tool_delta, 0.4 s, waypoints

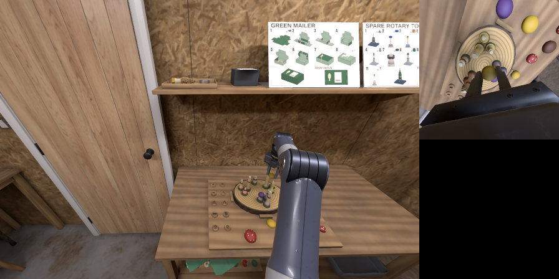R 350 557 588, -1 100 -1, 72 0 -70, 32. Base. Camera 760, 0 49 87, 100 0 0

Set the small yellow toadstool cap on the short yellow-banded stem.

R567502548500500519468 B500500500
